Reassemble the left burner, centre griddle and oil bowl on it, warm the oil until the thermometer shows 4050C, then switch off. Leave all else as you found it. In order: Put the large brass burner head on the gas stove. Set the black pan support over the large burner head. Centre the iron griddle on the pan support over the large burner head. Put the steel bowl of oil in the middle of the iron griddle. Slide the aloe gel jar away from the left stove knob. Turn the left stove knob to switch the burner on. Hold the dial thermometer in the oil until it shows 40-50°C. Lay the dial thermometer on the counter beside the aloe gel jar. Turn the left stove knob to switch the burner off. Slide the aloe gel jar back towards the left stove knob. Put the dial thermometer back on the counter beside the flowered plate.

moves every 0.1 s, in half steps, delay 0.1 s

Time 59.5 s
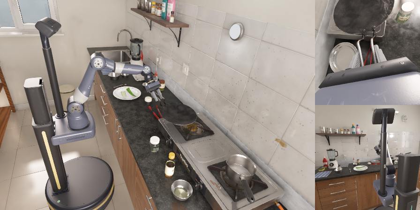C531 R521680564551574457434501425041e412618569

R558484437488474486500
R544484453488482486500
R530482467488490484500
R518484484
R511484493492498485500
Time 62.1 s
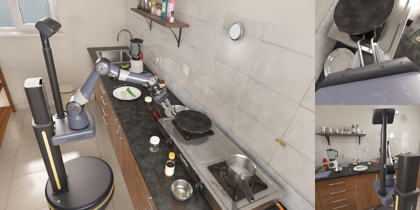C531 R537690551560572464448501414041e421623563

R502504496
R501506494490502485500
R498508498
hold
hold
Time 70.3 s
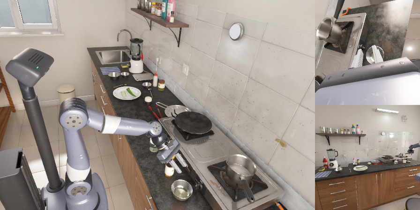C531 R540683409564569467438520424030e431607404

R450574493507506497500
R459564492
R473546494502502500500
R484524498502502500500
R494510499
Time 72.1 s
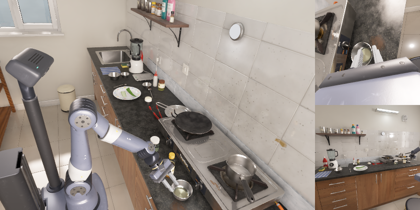C531 R538708401564569467436524427030e445609406

R512550498
R506538503
R503530505
R501524504
R501514504502500500500
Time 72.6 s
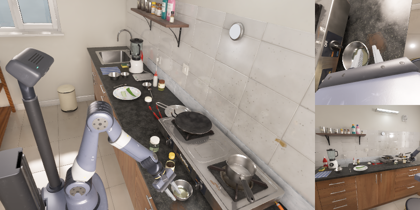C531 R541720401564569467436524427030e455612409

hold
hold
R498498498
hold
hold
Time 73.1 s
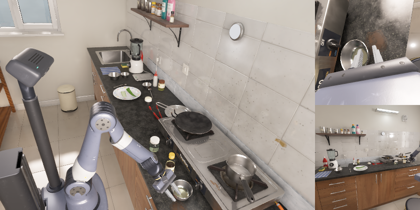C531 R541721401564569467436525427030e456612409

hold
R500498500500500500470
hold
hold
hold
hold
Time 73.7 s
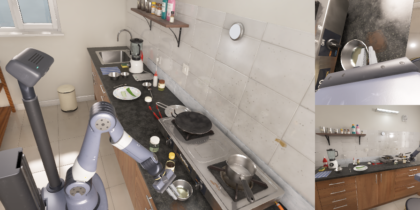C531 R541721402564569467436525427006e456612409

hold
hold
hold
R500478498
R500456498
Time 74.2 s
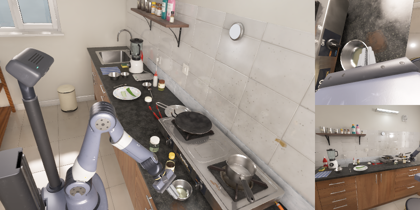C531 R541721402564570467436524427005e456612409

R500442500
R500438500
R502434502
R503430507498498500500
R509416520498496498500
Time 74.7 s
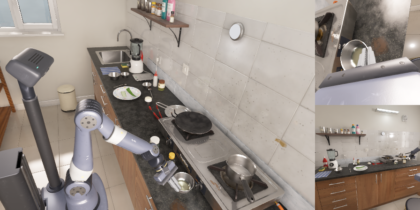C531 R541703402564570467436524427005e441608406

R511408534500492498500
R517410551500488500500
R525416568500486500500
R529430581500482500500
R530440587500480500500
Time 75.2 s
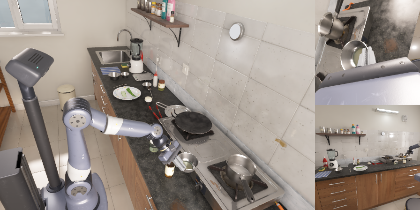C531 R546680418567570475445524420005e434607405

R531456595500478498500
R532472601500478498500
R534486606500476498500
R534498606502476500500
R533504608502476500500
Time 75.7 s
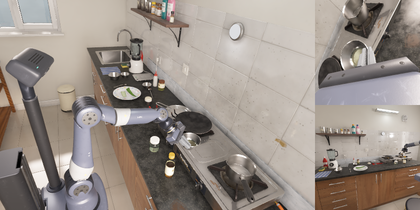C531 R554673443571570488462524411005e441608410

R533504608500476500500
R532504605500474498500
R532502605502474498500
R533502608502476500500
R533502608500476500500
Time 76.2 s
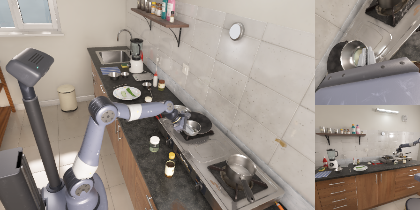C531 R564674476571570506485524404005e456615424

R532502605500476498500
R532502605502476498500
R530502601502476500500
R527502593502478500500
R519500567502484498500
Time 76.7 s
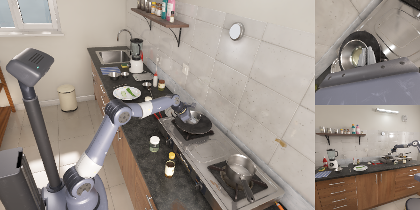C531 R572675504568570521506524403005e468626438

R512498544502490498500
R505496519500494498500
R501498506500498500500
hold
hold
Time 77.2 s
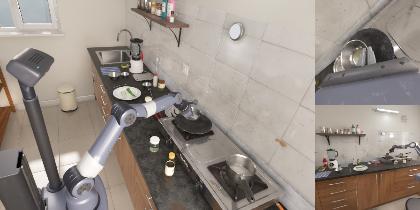C531 R574676511567570525511524404005e471630441

hold
hold
hold
R499496494
hold
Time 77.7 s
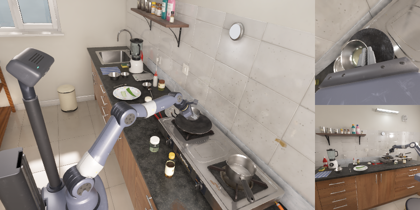C531 R574676511567570525511524404005e471630441

hold
hold
R506512501
R514528504
R520538505
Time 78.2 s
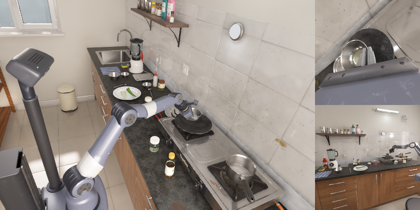C531 R575677511567570525511524404005e472630441

R516534504
R510528503
R504518501
R500514498
R500514498
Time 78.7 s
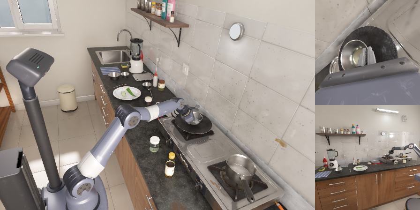C531 R579686512567570525511524404005e475635444

R498516498
R498514498
R498508498
hold
hold
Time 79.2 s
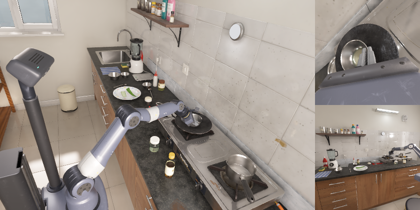C531 R579689513567570525511524404005e476635444

R498498498500500500519
hold
hold
hold
hold
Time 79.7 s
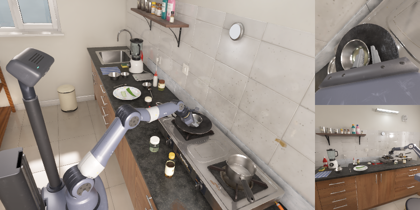C531 R579689513567570525511524404024e476635444

hold
hold
hold
R499474492
R502452486500500500540
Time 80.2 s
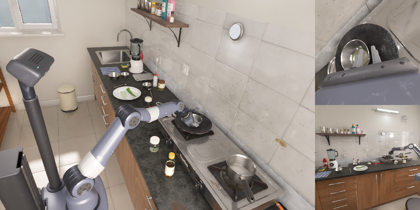C531 R579688512567570525511524403024e476635444

R502438484500500500540
R494444483500500500540
R462460481498498500540
R427484475494496499540
R405498472492494497539
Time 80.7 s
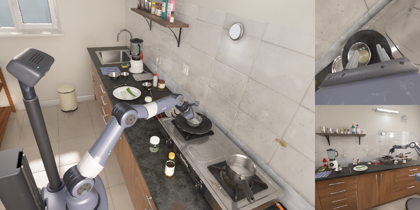C531 R571677508567570524513522403062e468627439

R397506471490494497500
R397512471490494499500
R399514472492494499500
R399520472492494499500
R401528472490494499500
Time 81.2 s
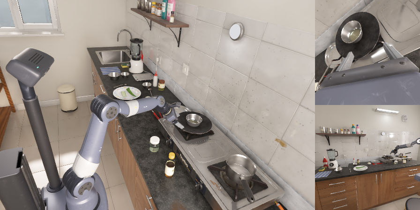C531 R544680500568570523519513403092e450614428

R405536472490494499500
R407542473492494499500
R409546475492496499500
R411548475492496501500
R411550475492494501500
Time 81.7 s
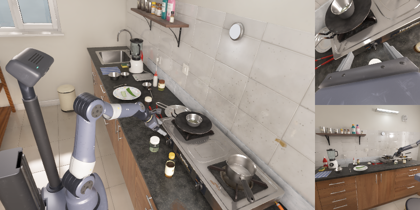C531 R521691494568570520523506403092e440610422

R415546474492494499500
R432538478494496499500
R452526485496498499500
R475514492
R490506497
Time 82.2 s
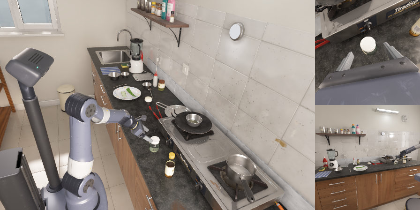C531 R503701489569570519527500404092e433609418

R498502498
hold
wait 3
R502500500
hold
hold
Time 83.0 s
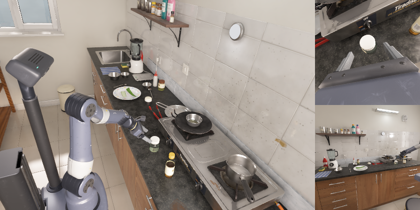C531 R503702489568571519527500404092e433609419

hold
R508514499500500500496
R516532502
R526550504
R530558504
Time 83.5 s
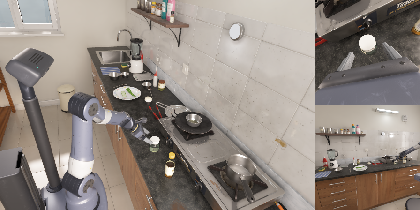C531 R506708490568571519526500404088e437610424

R530554504
R527550506
R523540505
R520532503500500502500
R516524502
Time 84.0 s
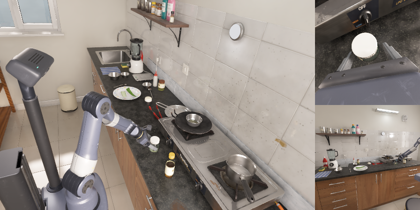C531 R513721492568571519526500404088e445615434

R512520502
R508512501
hold
hold
hold
hold
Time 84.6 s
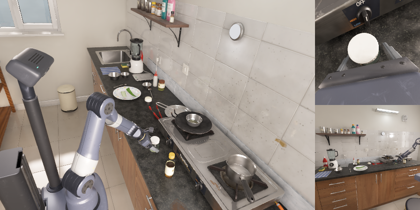C531 R515723492568571519526500404088e447617437

R498498498500500500497
hold
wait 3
R500500498500500500497
hold
R500498498500500500497
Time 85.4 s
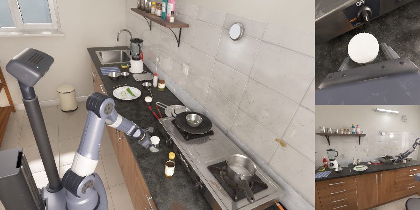C531 R515724492568571518526500404082e447617437

hold
R500498498500500500497
hold
R500500498500500500497
hold
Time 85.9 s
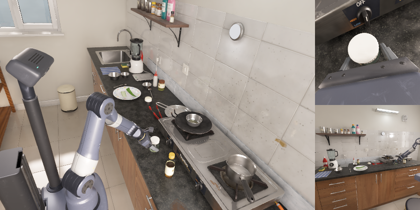C531 R515723492568571518526500404073e447617437

R500498498502500500497
hold
R499498496500500500497
hold
R500500498500500500497
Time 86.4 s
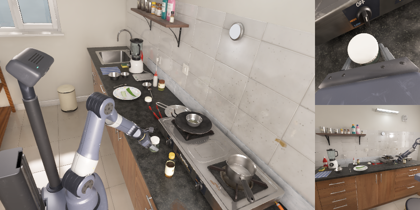C531 R515723492568571519527500404067e447617437

hold
R500500498500500500497
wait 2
R498486512
R494474527
R487478549500500498500
R483490562
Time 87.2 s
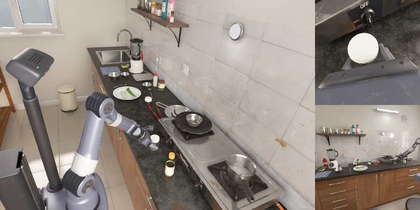C531 R514720496568571518526500404067e446617438

R482496570
R482498568
R486502557
R488506539
R493512523
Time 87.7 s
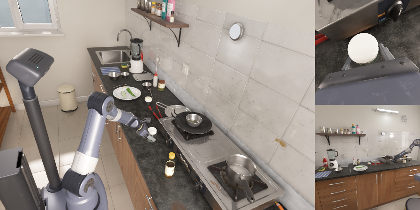C531 R510721514568571518526499404067e445622448

R496516512
hold
hold
R498500498
hold
R498500498500500500521
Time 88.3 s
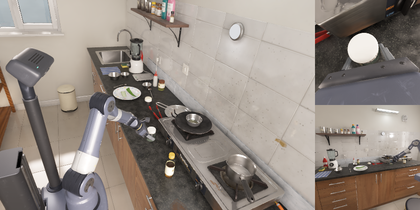C531 R509723516568571518526500404067e446623450

hold
hold
hold
hold
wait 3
R481484491
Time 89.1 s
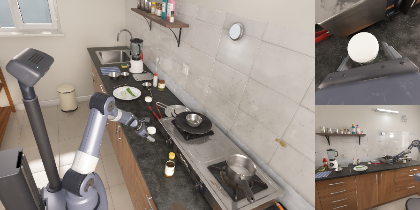C531 R509724516568571518526500404088e446623450

R460470486
R444458482
R444456482502500498470
R454448479505506497500
R475442476509516491500
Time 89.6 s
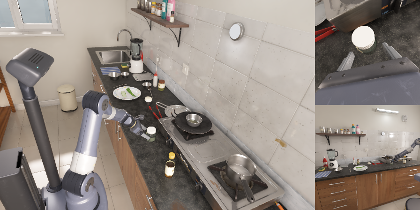C531 R498716513568570519527500404085e439618443

R504436474520526485500
R524438471529532478500
R535460469536532475500
R537484467540530473500
R537504467544526474500
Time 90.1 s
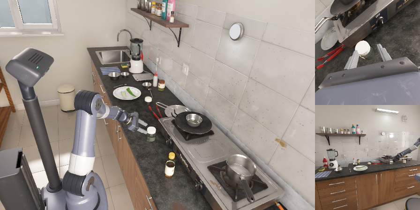C531 R499701506582555515505519402058e434614437

R535508469548522474500
R533510468552516477500
R533510468555510480500
R532512470557506484500
R530512472558502488500
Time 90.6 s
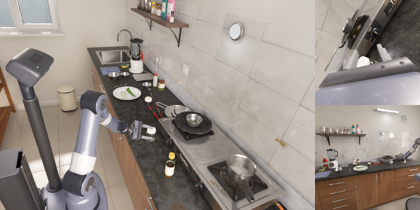C531 R510703497595525519498565424058e440619444

R528512474560498492500
R526510475559494498500
R526510475558492502500
R526510475558492504500
R523512477554490506500
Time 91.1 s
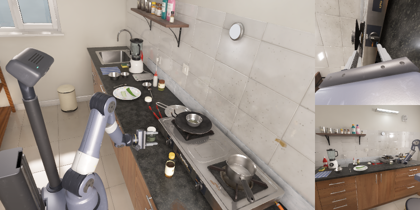C531 R517706492595509530503593463058e448623448

R519510482546490506500
R512514488531494506500
R505518491520496505500
R503512494
hold
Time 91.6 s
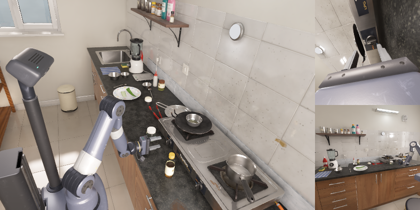C531 R521711488592500539500600499058e458629451

hold
hold
hold
R514506502
R529512506
R537516509
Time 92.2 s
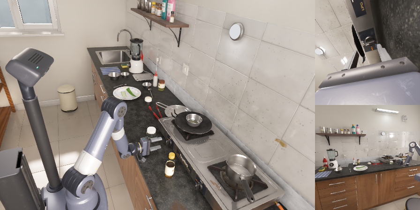C531 R523712488592500539500600500058e459629451

R535512509
R531508508
R527502508
R525500510
R521500507
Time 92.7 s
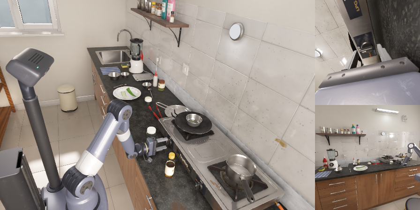C531 R533714492592500539500600499058e465633452

R512498504
hold
hold
R500498498502500500460
R500498498502500500460
